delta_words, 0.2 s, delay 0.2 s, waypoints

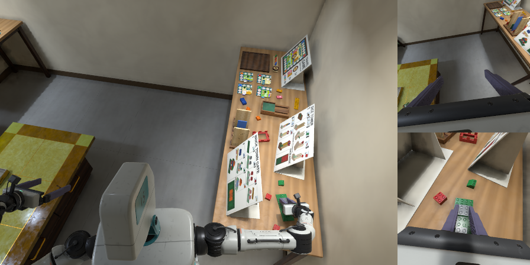R 509 1359 538, -5 78 62, 100 0 8, 30. L -608 940 437, 16 73 66, 97 -2 -22, 128. Base. Camera 1391, 0 80 61, 100 0 0

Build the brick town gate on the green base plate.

R down 15 near 1 tipaway 0 close 30 L right 1 away 1 tipaway 0 B500500500
